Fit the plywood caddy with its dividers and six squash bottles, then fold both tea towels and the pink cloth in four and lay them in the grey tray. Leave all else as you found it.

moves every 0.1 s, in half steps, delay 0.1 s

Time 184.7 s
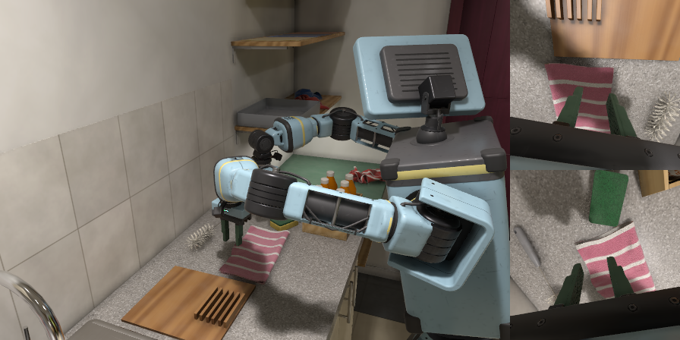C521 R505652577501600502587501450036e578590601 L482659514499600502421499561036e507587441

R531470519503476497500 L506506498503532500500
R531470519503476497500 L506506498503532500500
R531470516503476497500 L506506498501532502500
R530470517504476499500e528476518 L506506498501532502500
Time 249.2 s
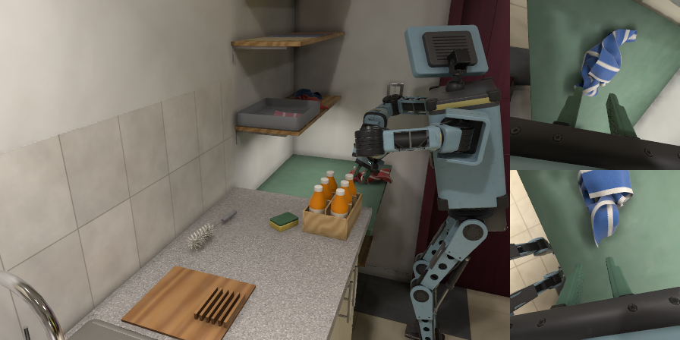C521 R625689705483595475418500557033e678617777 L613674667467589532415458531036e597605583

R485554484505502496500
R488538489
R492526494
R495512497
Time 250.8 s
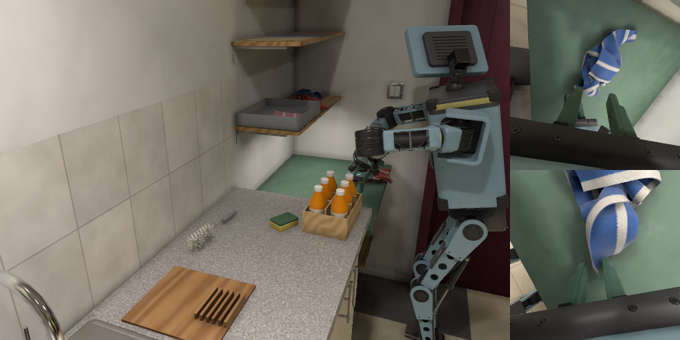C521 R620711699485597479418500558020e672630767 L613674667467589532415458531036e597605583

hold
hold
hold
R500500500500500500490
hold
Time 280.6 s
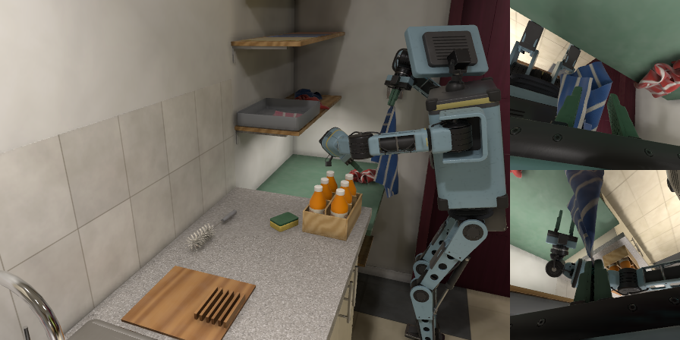C521 R651598698464588471563500422002e696573783 L625677705572569504495500600039e603622629

hold
hold
hold
hold
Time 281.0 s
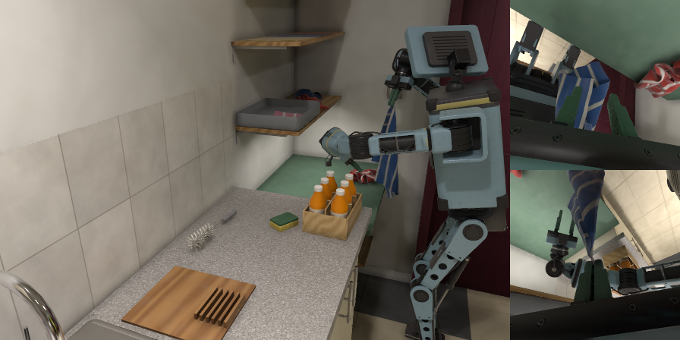C521 R651598698464588471563500422002e696573783 L625677705572569504495500600039e603622629

hold
hold
hold
hold
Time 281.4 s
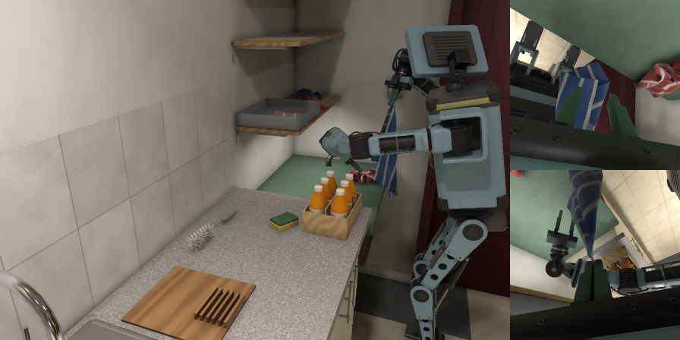C521 R651598698464588471563500422002e696573783 L625677705572569504495500600039e603622629

hold
hold
hold
hold
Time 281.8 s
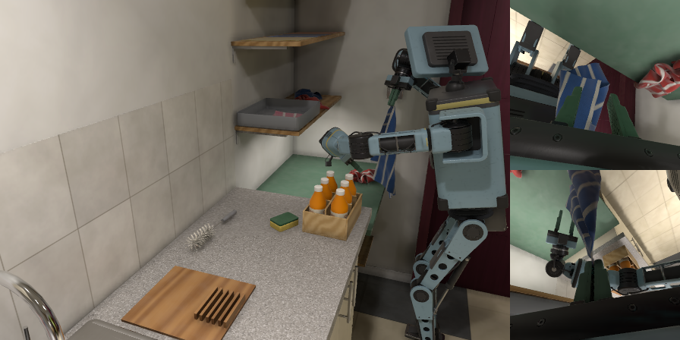C521 R651598698464588471563500422002e696573783 L625677705572569504495500600039e603622629

hold
hold
hold
hold
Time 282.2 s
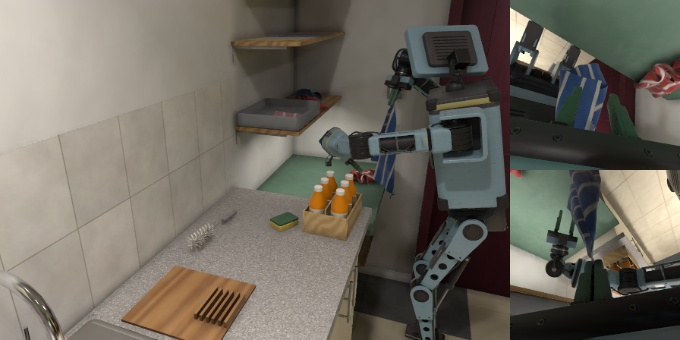C521 R651598698464588471563500422002e696573783 L625677705572569504495500600039e603622629

hold
hold
hold
hold
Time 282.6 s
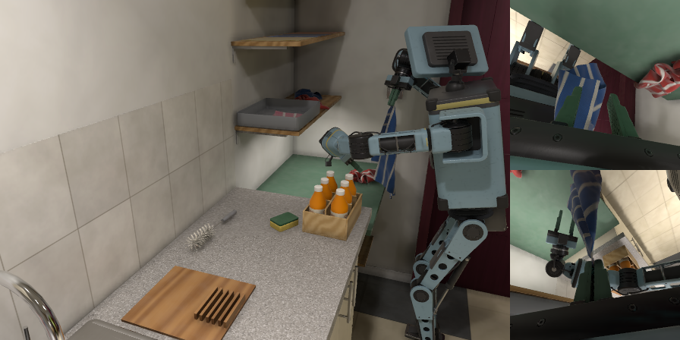C521 R651598698464588471563500422002e696573783 L625677705572569504495500600039e603622629

hold
hold
hold
hold
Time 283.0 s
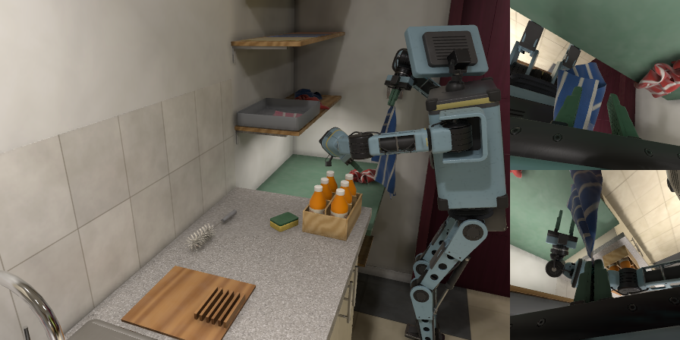C521 R651598698464588471563500422002e696573783 L625677705572569504495500600039e603622629

hold
hold
hold
hold
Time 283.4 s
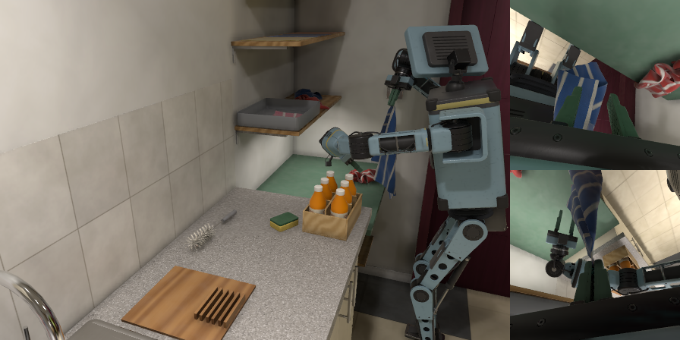C521 R651598698464588471563500422002e696573783 L625677705572569504495500600039e603622629

hold
hold
hold
hold
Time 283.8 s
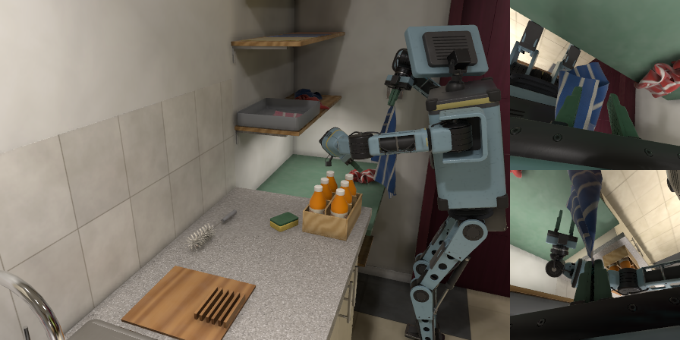C521 R651598698464588471563500422002e696573783 L625677705572569504495500600039e603622629

hold
hold
hold
hold
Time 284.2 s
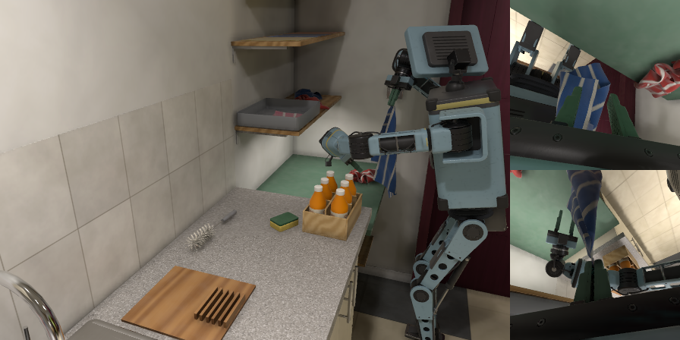C521 R651598698464588471563500422002e696573783 L625677705572569504495500600039e603622629

hold
hold
hold
hold
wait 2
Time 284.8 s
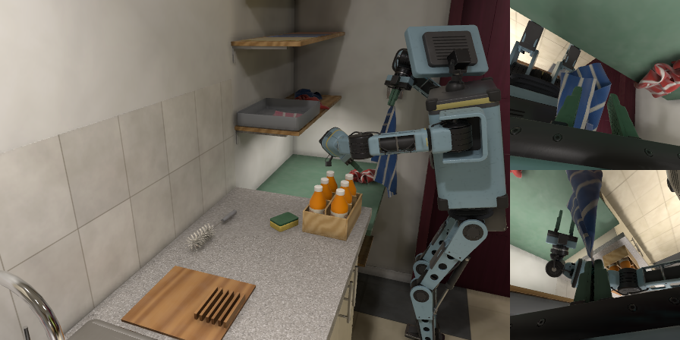C521 R651598698464588471563500422002e696573783 L625677705572569504495500600039e603622629

hold
hold
hold
hold
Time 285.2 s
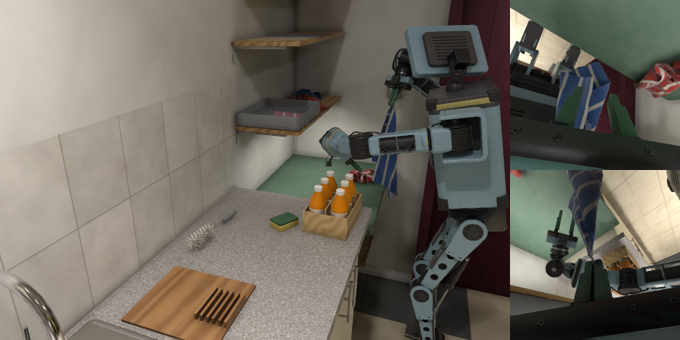C521 R651598698464588471563500422002e696573783 L625677705572569504495500600039e603622629

hold
L507502502500504500500
L513504503500510500500
L519506505500514497500
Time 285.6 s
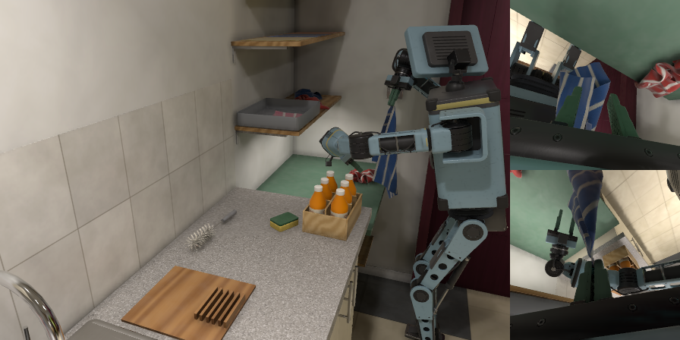C521 R651598698464588471563500422002e696573783 L626677705572569501498500600039e604623631

L523508507499518496500
L528510509499520496500
L530510509499522496500
L530510509499522496500
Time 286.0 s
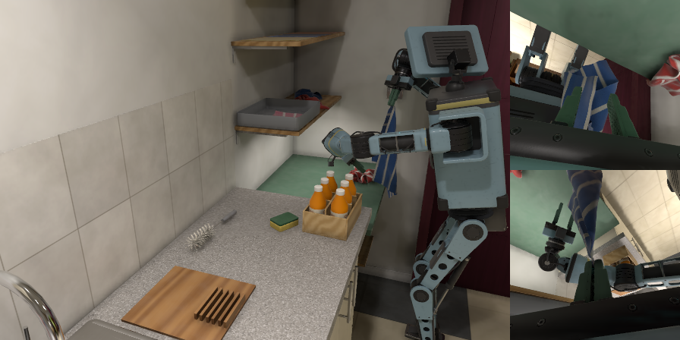C521 R651598698464588471563500422002e696573783 L631679707574567490513500599039e608625638

L532510508499522496500
L535518502499518496500
L540526498500512497500
L539530494
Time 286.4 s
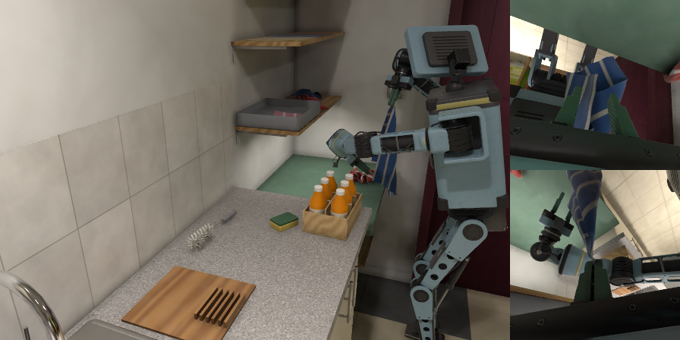C521 R651598699464588471563500422002e696573783 L639683707574564480526500597039e613628644

L532528492
L524522491
L517516496
L509508498
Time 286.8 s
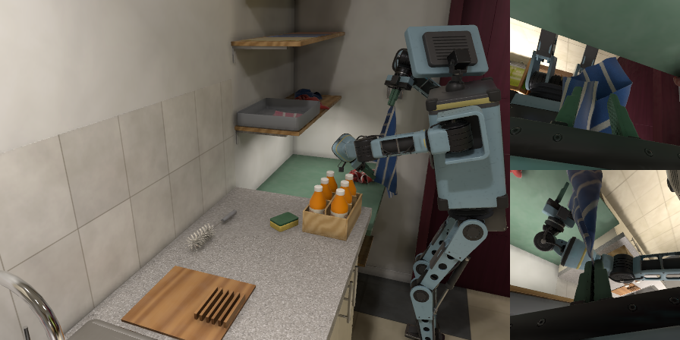C521 R651598698464588471563500422002e696573783 L645687706574564480526500597039e613631642

hold
L500500500
hold
L500500500500500500487
L497502500
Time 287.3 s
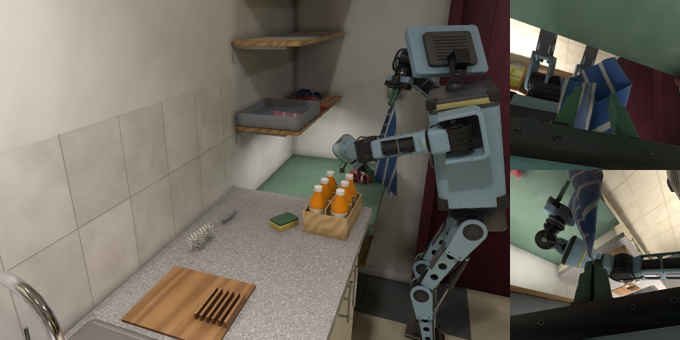C521 R651598698464588471563500422002e696573783 L645688706574564480526500597036e613631642

L496504498500500500485
L496504498
L496504498500500500486
hold
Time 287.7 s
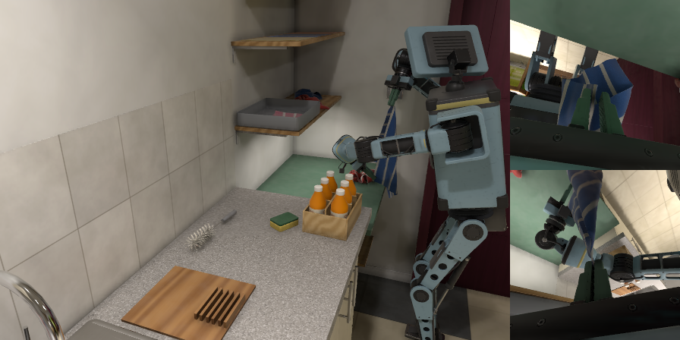C521 R651598698464588471563500422002e696573783 L644688705574564480526500597007e613631642

L499502498
hold
hold
hold
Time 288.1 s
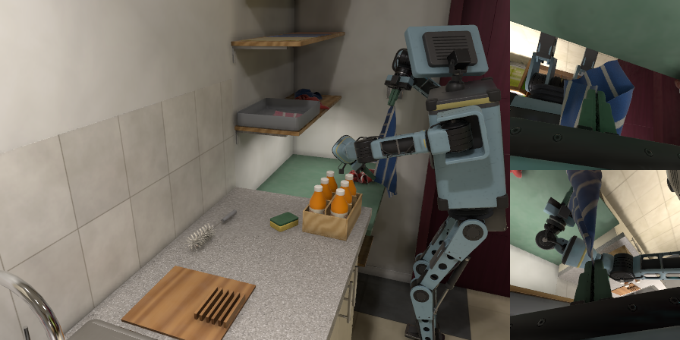C521 R651598698464588471563500422002e696573783 L644689705574564480526500597002e613631642

hold
hold
hold
hold
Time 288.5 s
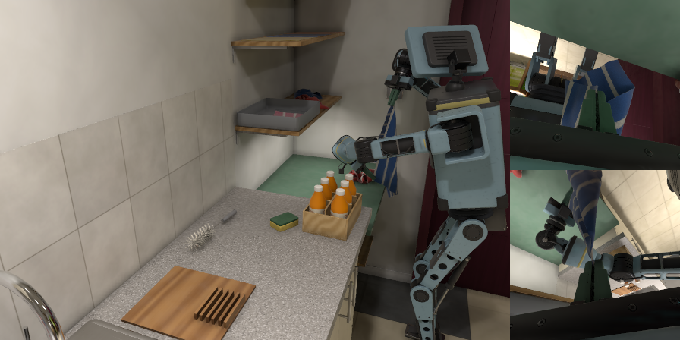C521 R651598698464588471563500422002e696573783 L644689705574564480526500597002e613631642

hold
R500502503500506500500 L497496497500496503500
R498504504500514497500 L495490494500492503500
R498506507502520496500 L493484488499488506500
R498508510503526495500 L491480486501484507500
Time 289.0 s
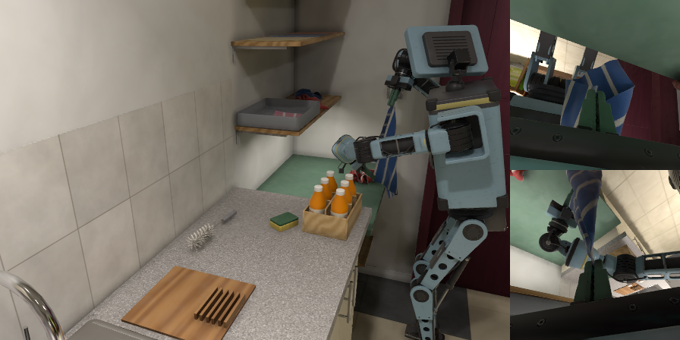C521 R650598699463589473557499418002e697572782 L644687704574566483522500598002e610630638

R499510511503530495500 L489476486500480510500e466472453
R499512511502532493500 L489476483500478510500e468470451
R497512513502532493500 L489476483500478510500
R497510513502534493500e501478489 L487474484502478509500
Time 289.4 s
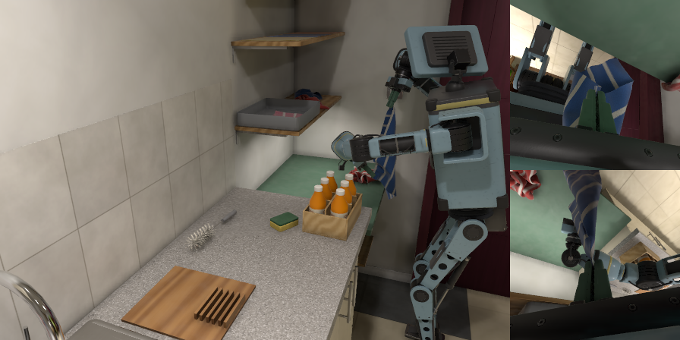C521 R650601702462591483537499407002e696569780 L641683701570571494508501600002e603624627

R499510511502534493500e501478489 L487474484501478507500
R500510513503534495500e497480487 L486474483499478508500
R500510513505532493500e496480488 L486474483500478510500
R500514513504532492500e493484488 L488478482500478510500
